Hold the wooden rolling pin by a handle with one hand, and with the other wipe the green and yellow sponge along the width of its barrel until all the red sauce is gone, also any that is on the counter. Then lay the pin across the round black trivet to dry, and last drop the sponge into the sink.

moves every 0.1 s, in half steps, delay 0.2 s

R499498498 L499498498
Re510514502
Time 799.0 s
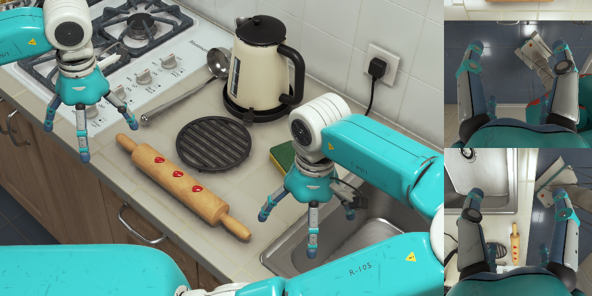C546 R535707408500600499400500499126t500427623i572500623m500572623r428500623e569640346 L443687441499600499600501501126t500573623i573500623m500427623r427500623e375645417

Re522534507
R502496499e524542508
Re520536508
Re517530507
R501498497e512522505
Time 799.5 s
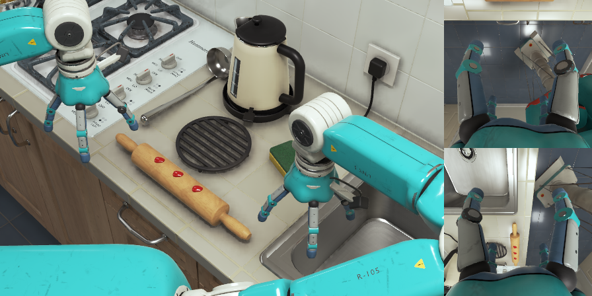C546 R535707408500600499400500499126t500427623i572500623m500572623r428500623e572645347 L443687441499600499600501501126t500573623i573500623m500427623r427500623e375645417

Re508516503
hold
Re506510504
hold
R500498500t500504500i496500500m500496500r504500500 L500498500t500496500i496500500m500504500r504500500
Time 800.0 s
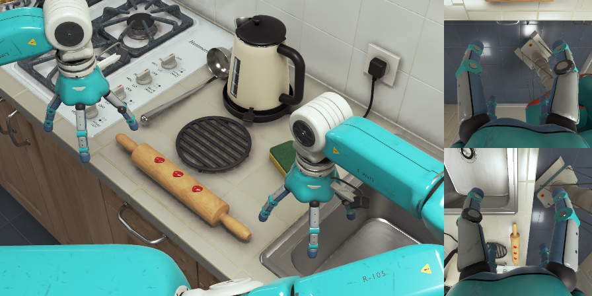C546 R535707408500600499400500499126t500427623i572500623m500572623r428500623e575651348 L442687441499600499600501501126t500573623i573500623m500427623r427500623e375645417

R501502506500496500500t500512500i488500500m500488500r512500500 L501504506504500498500t500488500i488500500m500512500r512500500
R500504518502492499500t500510503i488500504m500488504r512500504 L500510513504500495500t500488500i488500500m500512500r512500500
R500510531502486499500t500501499i499500499m500499499r501500499 L497518524507500492500t500490500i489500500m500511500r511500500
R501516542500480500500t500500499i498500499m500498499r502500499e509538547 L495526534511500490500t500493500i489500500m500511500r511500500
R502522557500472500500t500499498i501500498m500501498r499500498 L496536545515500486500t500495500i489500500m500511500r511500500
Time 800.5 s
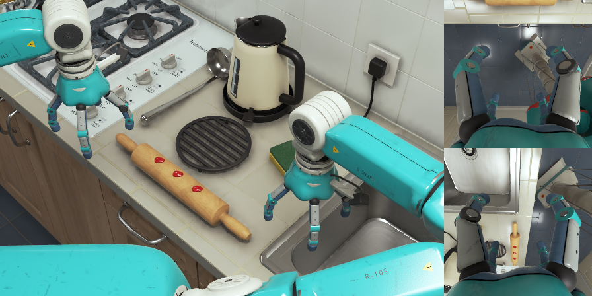C546 R535708411501600500400500495112t500437625i563500625m500563625r437500625e576653351 L443689443502600502600498501109t500561623i561500623m500439623r439500623e375646418

R503524568502466499500t500503500i498500499m500498499r502500499 L496546554518500482500t500495500i489500500m500511500r511500500
R503530575502464499500t500506501i491500501m500491501r509500501 L496552563521500480500t500495500i489500500m500511500r511500500
R503530575502462499500t500521501i470500500m500470500r530500500 L495556568525500478500t500493500i489500500m500511500r511500500
R504530574504462498500t500504501i494500501m500494501r506500501 L495558565526500476500t500492500i488500500m500512500r512500500
R504530572504462498500t500496499i507500499m500507499r493500499 L494558562524500476500t500491500i490500500m500510500r510500500
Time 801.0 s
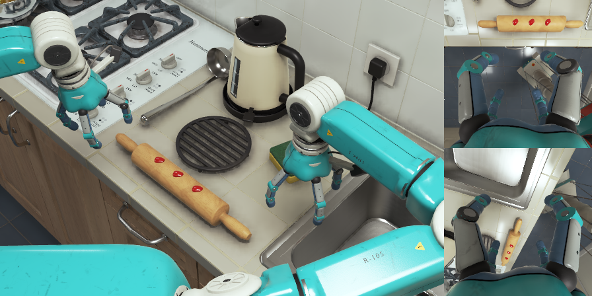C546 R536717431501600500407500463097t500443624i553500625m500553625r447500625e577669371 L442703460519596520598481499083t500552624i545500624m500455624r455500624e365656422

R502532569502462499500 L494560559524500476500t500491500i495500500m500505500r505500500
R503530568502462499500 L494560559524500476500t500491500i496500500m500504500r504500500
R503530566504462498500 L496560558519500481500t500497500i494500499m500506499r506500499
R503530563504462498500i502500499m500502499r498500499 L494564559516500487500t500487497i479500494m500521494r521500494
R504532565504464498500 L496568558512500489500t500497499i496500499m500504499r504500499
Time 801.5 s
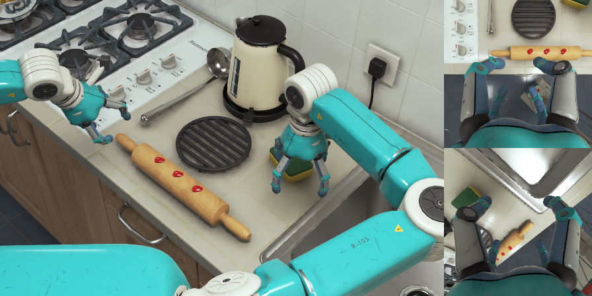C546 R537725448501600501424501435106t500440623i559500624m500559624r441500624e573678384 L441718476537585537592462493062t500540624i536500624m500464624r464500624e357667424

R504536572502466499500 L496570558511500490500t500497500i504500501m500495501r496500501
R502544582502470499500 L496566554511498490500
R504550590504474498500 L496560545509498491500i507500501m500493501r493500501
R505552588504476498500 L497550533508500494500
R504550579502476499500 L498538526508500494500
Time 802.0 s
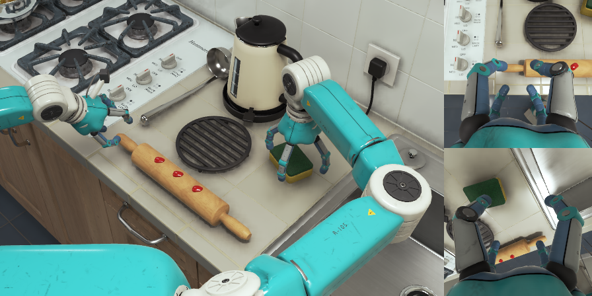C546 R538738471501600502450502414108t500439623i561500623m500561623r439500623e560688401 L441738493546576546588454489055t500535623i533500623m500466623r467500623e359685425

R503544566503478501500 L498528517506500495500
R502536553504482500500 L499516512
R503526537504488498500 L500506504502500499500
R501516524502492499500
hold
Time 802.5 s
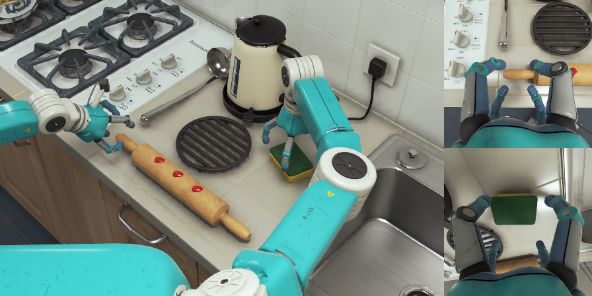C546 R539749487501600503466503406108t500439623i561500623m500561623r439500623e547692412 L441745498549572549586451487056t500535623i534500623m500466623r466500623e361691424

hold
L501496497
hold
hold
hold
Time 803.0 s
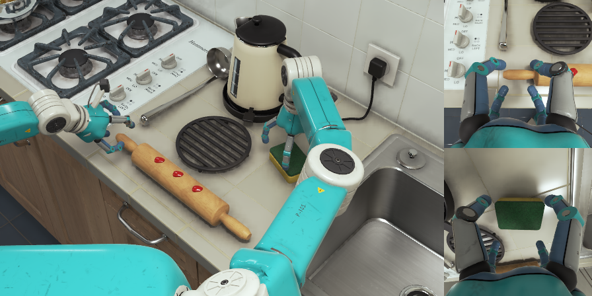C546 R539751489501600503468503405108t500439623i561500623m500561623r439500623e542692415 L441745498549572550586451487056t500535623i534500623m500466623r466500623e361692424

R501496497 L501494497
R500494496
hold
L498496496
hold
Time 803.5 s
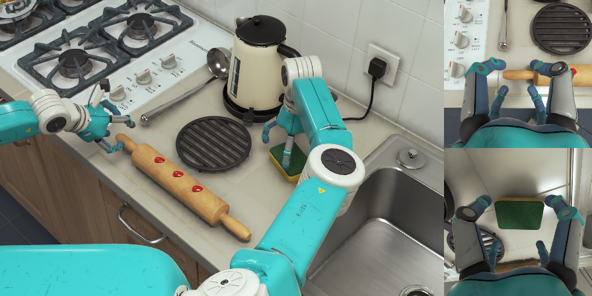C546 R539751489501600503468503405108t500439623i561500623m500561623r439500623e543692415 L441745498549572550586451487056t500535623i534500623m500466623r466500623e361691424

hold
R499512498 L502510499t500497499i497500499m500503499r503500499
R498528496 L502524499498500501500t500493498i491500498m500509498r509500498
R500538496 L503538501497502504500t500498500i497500500m500503500r503500500
R501536497 L502542504497502504500t500502501i502500501m500498501r498500501
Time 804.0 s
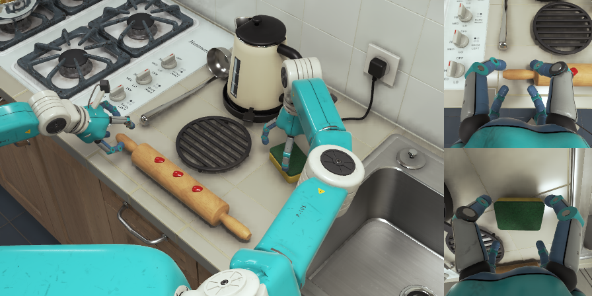C546 R539754489501600503468503405108t500439623i561500623m500561623r439500623e542694415 L441748498548572549586451487051t500532622i532500622m500468622r468500622e362693424

R499532498 L506540504
R499526498 L508530507498500501500
R501514497 L509522509
L511516508
L506508504
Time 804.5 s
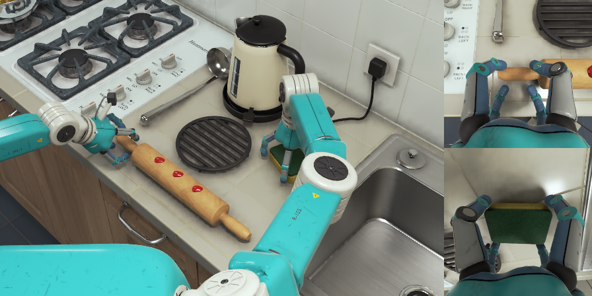C546 R539762488501600503468503405108t500439623i561500623m500561623r439500623e540698415 L442758500548574547587452487054t500534623i533500623m500467623r467500623e370699423

hold
hold
Rt500505500i495500500m500495500r505500500 Lt500495500i496500500m500504500r504500500
Rt500506500 Li495500500m500505500r505500500
Ri494500500m500494500r505500500 Lt500495500i495500500m500505500
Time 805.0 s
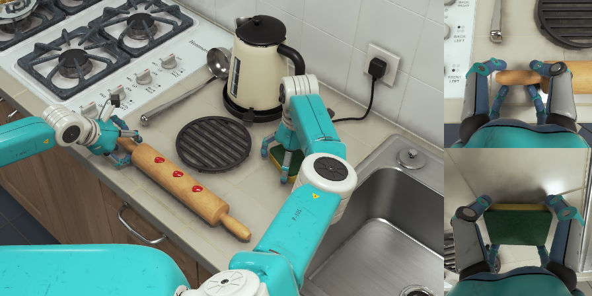C546 R539762488501600503468503405106t500440623i560500623m500560623r440500623e540698415 L443759501547574547587452487053t500533623i533500623m500467623r467500623e372700422

Rr504500500 Lt500497499i496500499m500504499r504500499
Lt500493498i490500497m500510497r510500497
Rt500501500 Lt500497499i497500499m500503499r503500499
Ri493500500m500493500r506500500 Lt500494499i492500498m500508498r508500498
Ri499500500m500499500r501500500 Lt500503501i504500502m500497502r496500502
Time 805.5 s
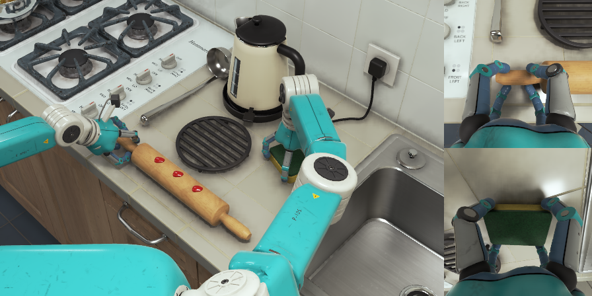C546 R539762488501600503468503405096t500445623i554500623m500554623r446500623e540698415 L443759501547574547587453487036t500525622i525500622m500475622r476500621e372700422

Lm500496502
Rm500502500r498500500 Li505500502r494500502
Rt500504500i495500500m500495500r505500500 Lt500497501i497500501m500499501r503500501
Rt500512500i488500500m500488500r512500500 Li495500500m500501500r505500500
Rt500512500 Lt500495500i493500499
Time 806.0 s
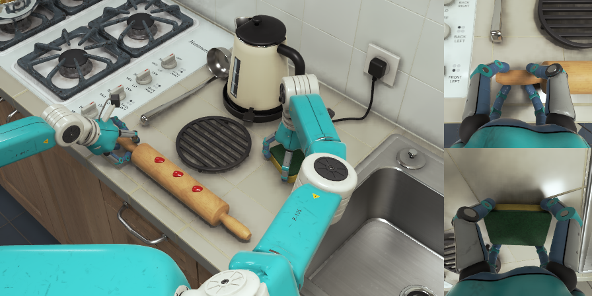C546 R539762488501600503468503405094t500446623i553500623m500553623r447500623e540698415 L443759501547574547587453487042t500527623i528500624m500472624r473500623e372700422

Rt500502500i496500500m500496500r504500500 Lt500498499i496500499m500504499r503500499
Rt500505499i489500499m500489499r511500499 Lt500496498i492500497m500510497r507500497
Rt500511499i481500498m500482498r518500498 Lt500493497i487500495m500514495r512500495
Rt500514498i479500497m500479497r521500497 Lt500492497i486500494m500513495r512500495
Rt500515498i479500496m500479496r521500496 Lt500493497
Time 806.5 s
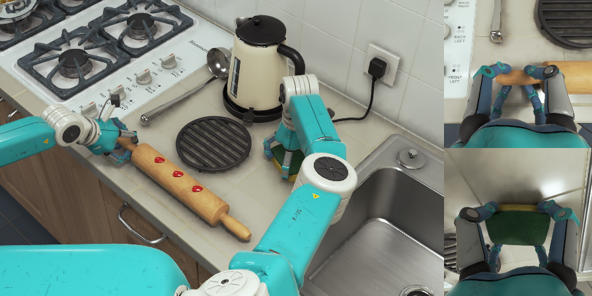C546 R539762488501600503468503405080t500452623i546500623m500546623r454500623e540698415 L443759501547574547587453487034t500522623i524500623m500475623r478500623e372700422

Rt500515498i480500496m500480496r520500496 Lm500510496
Rt500512498i485500497m500486497r515500497
Rt500508499i490500499m500490499r510500499
Rt500506499i493500499m500493499r507500499 Lm500511496
R498492496t500503500i496500500m500496500r504500500
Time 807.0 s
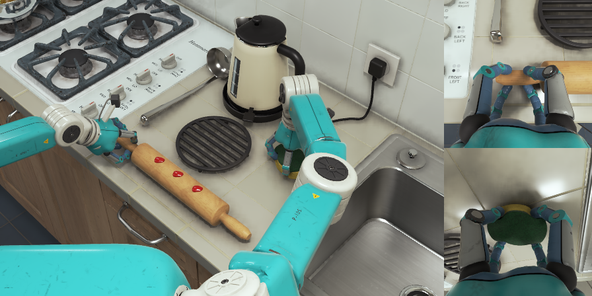C546 R539762488501600503468503405059t500463623i535500622m500535622r465500622e540698415 L443759501547574547587453487031t500521622i523500623m500476623r479500622e372700422

R495480494500506500500t500503500i496500500m500496500r504500500
R490462489500514500500t500503500i496500500m500497500r503500500
R483438484501522502500t500503499i496500499
R475428477500528504500m500496499r504500499
R468434469500532504500i495500499
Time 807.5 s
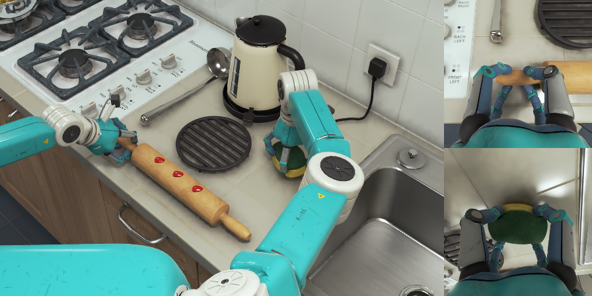C546 R537757487501600503461504408065t500460623i539500624m500539624r461500624e543696414 L443759501547574547587453487031t500521622i523500623m500476623r479500622e372700422

R462448466500534504500t500504500
R458466463498536505500r505500499
R458480463498536505500t500504500i495500499m500494499
R458490461500536504500
R452496459500534504500
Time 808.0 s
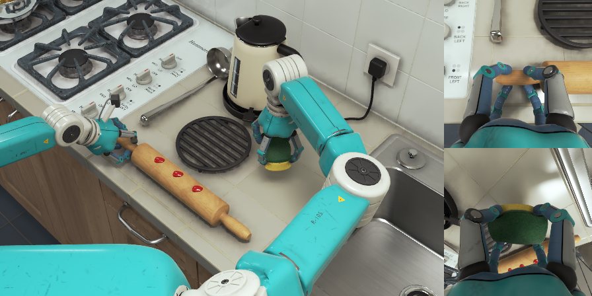C546 R526743479498600504432502427069t500459624i541500623m500541624r459500624e552692408 L443759501547574547587452487031t500521622i523500623m500476623r479500622e372700422

R452500459500534504500
R451498458500536504500m500494499 Li488501495r510501496
R452498459498536505500 Lt500495498i488501495r510501496
R452498459498536505500 Li488502495r510502496
R451500458500536504500 Li488502495r510502496
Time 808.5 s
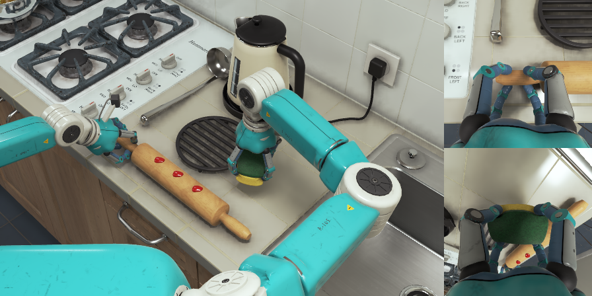C546 R513743468497600506412500453069t500459624i542500623m500541623r459500624e555694405 L443759501547574547587453487031t500521622i523500623m500476623r479500622e372700422

R453500457500534504500 Li488502495r510502496
R452498459500534504500 Li488502495r510502496
R453498461500534504500 Li488502495r510502496
R456498462500532504500 Li488502495r510502496
R463498467499528503500i494500500 Li488502495m501511496r510502496
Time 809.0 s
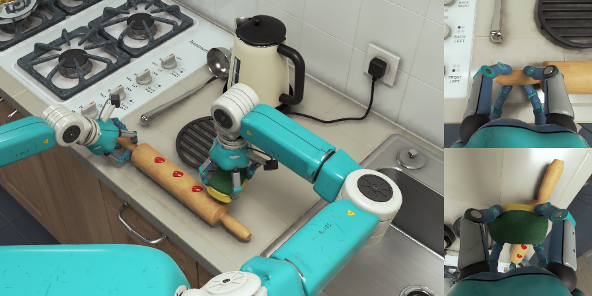C546 R500744458496600508401497483069t500459624i542500623m500541623r459500624e555697404 L443759501547574547587453487031t500521622i523500623m500476623r479500622e372700422

R474498475499520503500 Li487502495m501511496r510502496
R483498484499512503500 Li487502495m501511496r510502496
Rt500504499 Li487502495m501511496r510502496
Li487502495m501511496r510502496
Li487502495m501511496r510502496
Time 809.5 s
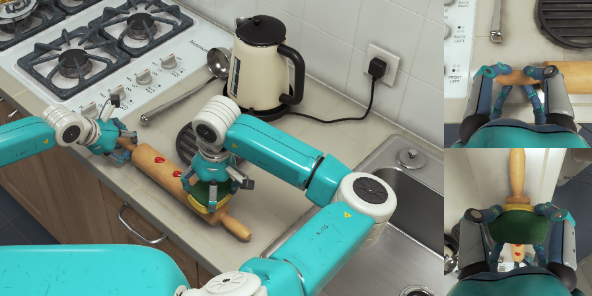C546 R494744453495599509400495500069t500459624i542500624m500541623r459500624e554699405 L443759501547574547587453487031t500521622i523500623m500476623r479500622e372700422

Li487502495m501511496r510502496
R498502501i492500499r507500499 Li487502495m501511496r510502496
R494514505t500505500m500493499 Li487502495m501511496r510502496
R489524510500502500500 Li487502495m501511496r510502496
R488530511 Lt500494498i487502495m501511496r510502496
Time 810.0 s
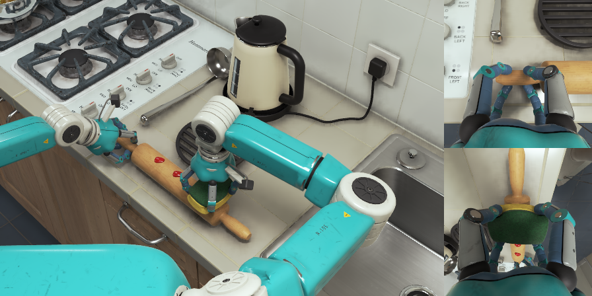C546 R493745453495600509400495499070t500458623i542500624m500541623r459500624e553700405 L443759501547574547587453487031t500521622i523500623m500476623r479500622e372700422

R488530511 Li487502495m501511496r510502496
R488520511 Li487502495m501511496r510502496
R485510514i493500499r506500499 Li487503495m501511496r510503496
R482504514m500495500r505500500 Li487503495m501511496r510503496
R484502513i494500500 Li487503495m501511496r510503496
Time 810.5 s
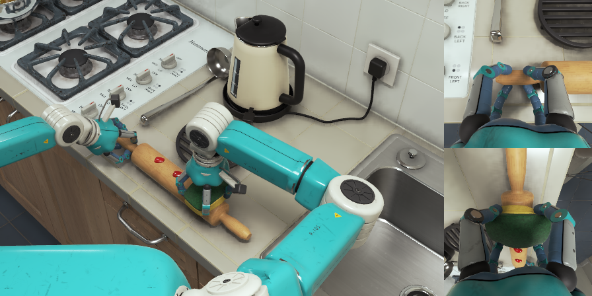C546 R490751457495600508400495500069t500458624i541500623m500540623r460500623e549703407 L443759501547574547587453487031t500521622i522500623m500476623r479500622e372700422

R484500513 Li487503495m501511496r510503496
R484500513 Li487503495m501511496r510503496
R484500513t500504499 Li487503495m501511496r510503496
R484500513 Li487503495m501510496r510503496
R482498514 Li487503495m501510496r510503496
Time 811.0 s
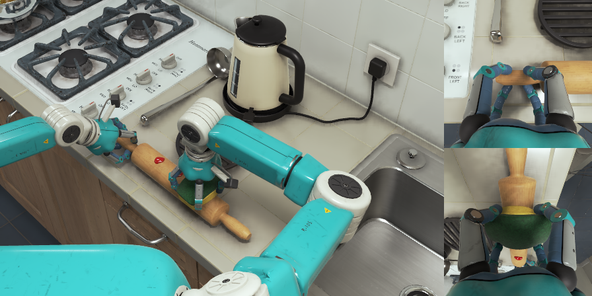C546 R486752461495600508400495500069t500458624i542500624m500541623r459500624e545703410 L443759501547574547587453487031t500521622i522500623m500476623r479500622e372700422

R482498514 Li487503495m501510496r510503496
R484498513t500506499i493500499m500494499r506500499 Li487503495m501510496r510503496
R486500512t500506500i492500499m500493499r507500499 Li487503495m501510496r510503496
R484500513 Li487503495m501510496r510503496
R485498514i493500499r506500499 Li487503494m501510496r510503496
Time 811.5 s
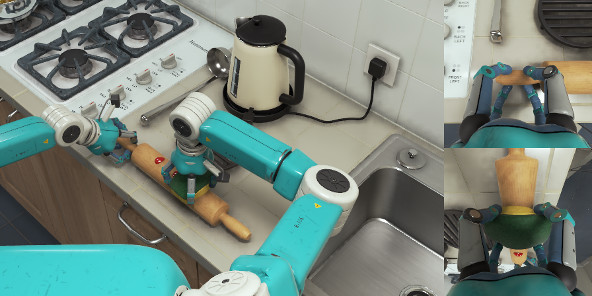C546 R482752464495600508400495500069t500458623i541500623m500540623r460500623e540703413 L443759501547574547587453487031t500521622i522500623m500476623r479500622e372700422

R484498513m500495500 Li487503494m501510496r510503496
R486498512i494500500 Lt500494497i487503494m501510496r510503496
R484498513r505500500 Li488503495m501510496r510503496
R484498513 Li488503495m501510496r510503496
R484498513t500505499 Li488503495m501510496r510503496
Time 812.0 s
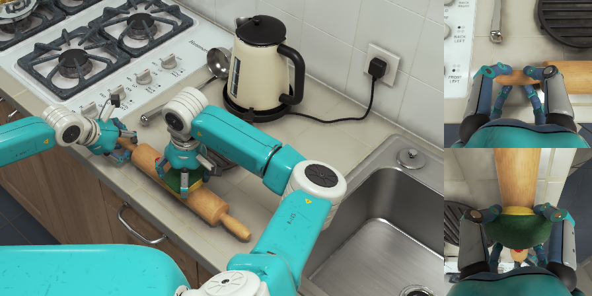C546 R479752468495600508400495500069t500458624i541500623m500540624r460500623e536703415 L443759501547574547587453487031t500521622i522500622m500476623r479500622e372700422

R484500513i494500499 Li487503494m501511495r511503495
R484500513 Li488503495m501510496r510503496
R484498513r505500499 Li488503495m501510496r510503496
R484498513 Lt500493497i486503494m501512495r512503495
R484498513t500504500 Lt500492497i484503493m501514494r513503494
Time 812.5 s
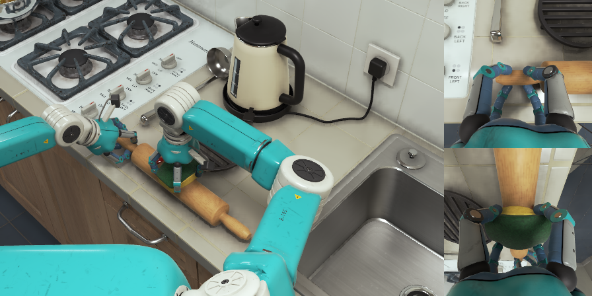C546 R475752472495600509400495500069t500458623i541500623m500540624r459500624e530702418 L443759501547574547587453487031t500521622i522500622m500476622r479500622e372700422

R484498513 Lt500491496i483503492m501516493r515503493
R484498513 Lt500492497i485503493m501514494r513503494
R486498512 Lt500494498i488503495m501510496r509503496
R486500512 Li488503495m501510496r509503496
R484500513 Li488503495m501510496r509503496
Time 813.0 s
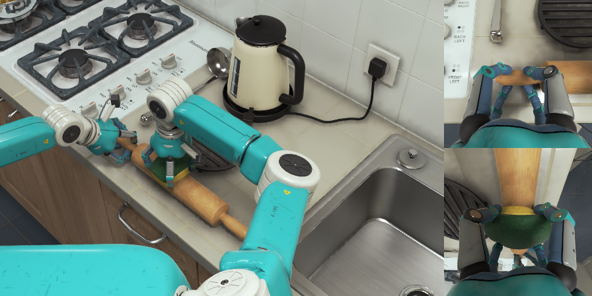C546 R472752476495600508400495500069t500458623i541500623m500540624r459500623e526701420 L443759501547574547587453487031t500520622i522500622m500477622r479500622e372700422

R484498513 Li488503495m501510496r510503496
R484498513 Li488503495m501510496r510503496
R484498513 Lt500494497i488503495m501510496r510503496
R484498513 Li488503495m501510496r510503496
R485498514 Li488503495m501510496r510503496
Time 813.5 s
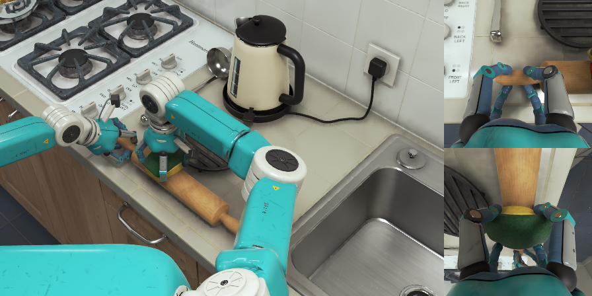C546 R468752479496600508400495500069t500458624i541500623m500540624r459500623e521700422 L443759501548574547587452487031t500521622i522500622m500476622r479500622e372700422

R484498513 Li488503495m501510496r510503496
R488494511 Li488503495m501510496r510503496
R490484507 Li488503495m501510496r510504496
R491474505 Li488504495m501510496r510504496
R490468507 Li488504495m501510496r510504496
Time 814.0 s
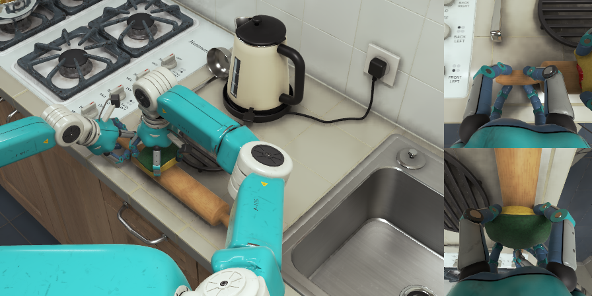C546 R464751483495600509400495500070t500458624i541500623m500541624r459500623e514698423 L443759501547574547587453487031t500521622i522500622m500476622r479500622e372700422

R488472511 Li488504495m501510496r510504496
R481490516 Li488504495m501510496r510504496
R483510515t500505499 Li488504495m501510496r510504496
R491520509 Li488504495m501510496r510504496
R500522500 Li488504495m501510496r510504496
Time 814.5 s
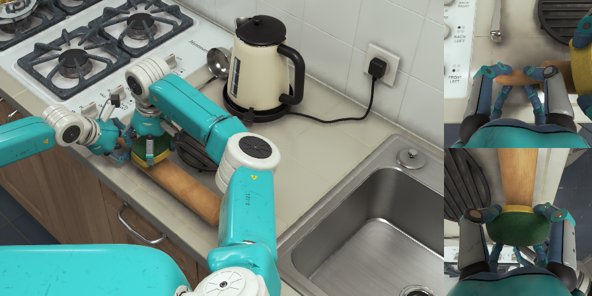C546 R460747487495600508400495500070t500458624i541500623m500541624r459500623e508695425 L443759501548574547587453487031t500521622i522500622m500476622r479500622e372700422

R505520493500500500500 Li488504495m501510496r510504496
R510512488496500497500 Li488504495m501510496r510504496
R514506484495500494500t500504500 Li488504495m501510496r510504496
R517504480494500492500 Li488504495m501510496r510504496
R519502479494500492500 Li488504495m501510496r510504496
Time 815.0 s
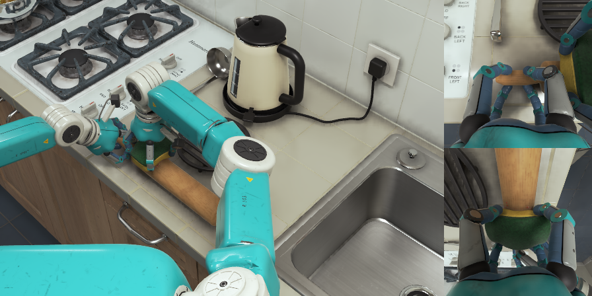C546 R462751486497600507400497500069t500459623i540500623m500541624r458500623e508697424 L443759501548574547587452487031t500521622i522500622m500476622r479500622e372700422

R522502477492500493500 Li488504495m501510496r510504496
R527502473493500495500 Li488504495m501510496r510504496
R533502467495502496500 Li488504495m501510496r510504496
R540500459 Li488504495m501510496r510504496
R544500455496500497500 Li488504495m501510496r510504496
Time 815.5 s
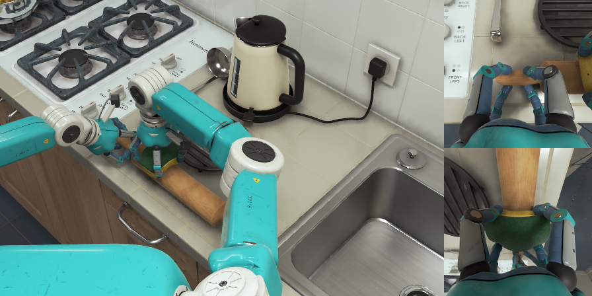C546 R468752480502600502400502500069t500459623i540500623m500541624r458500623e514698424 L443759501548574547587452487031t500521622i522500622m500476622r479500622e372700422

R548500453496500497500 Li488504495m501510496r510504496
R548502453496500497500 Li488504495m501510496r510504496
R547500451496500497500 Li488504495r510504496
R547498451495500496500 Li488504495r510504496
R545496452 Li488504495r510504496
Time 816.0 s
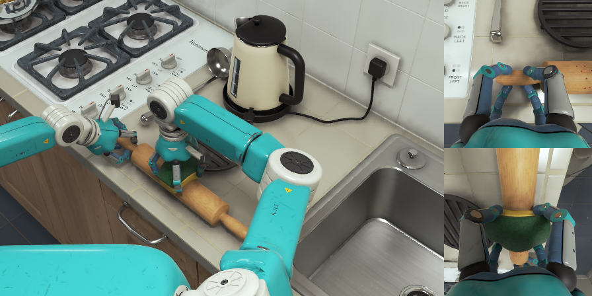C546 R479752468504600500400504500069t500459623i540500623m500541624r458500623e530700419 L443759501548574547587452487031t500521622i522500622m500476622r479500622e372700422

R548482453 Li488504495r510504496
R555456449501500502500 Li488504495r510504496
R565448455505500504500 Li488504495r510504496
R584474470 Li488504495r510504496
R600502485 Li488504495r509504496
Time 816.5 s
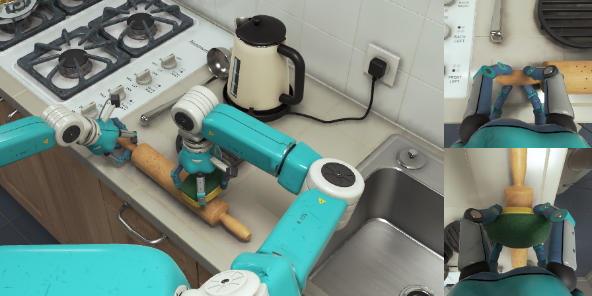C546 R493745456504600501400504500069t500459624i541500623m500541624r458500623e547698410 L443759501547574547587453487031t500521622i522500622m500476622r479500622e372700422

R606514493 Li488504495r509504496
R598514494 Li488504495r510504496
R576512495 Li488504495r510504496
R550508497 Li488504495r510504496
R521502498499500498500 Li488504495r510504496
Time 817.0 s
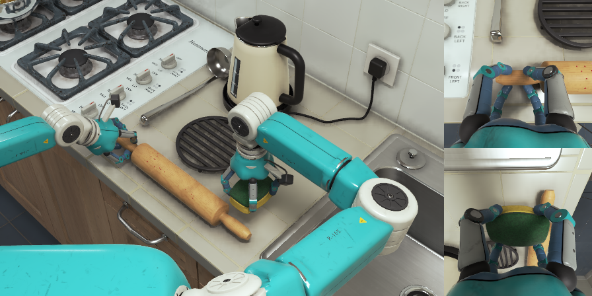C546 R518748454503600501400503500069t500458624i541500623m500541624r458500623e562695397 L443759501547574547587453487031t500521622i522500622m500476622r479500622e372700422

Li488504495r510504496
R499496498 Li488504495r510504496
Li488504495r510504496
Li488504495r510504496
Li488504495r510504496
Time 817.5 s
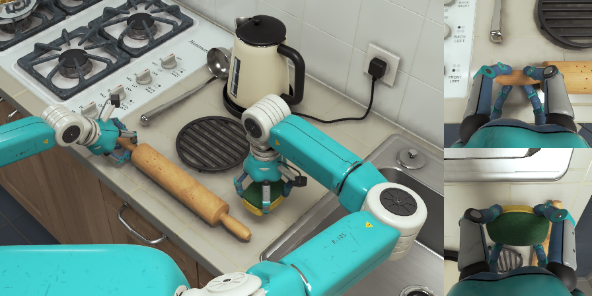C546 R521748453504600500400504500069t500458624i541500623m500541624r458500623e563695396 L443759501547574547587453487031t500521622i522500622m500476622r479500622e372700422

Li488504495r510504496
Li488504495r510504496
R493498499499500503500 Li488505495r510504496
R476496506496500509500 Li488505495r510504496
R456492511493500517500 Li488505495r510504496
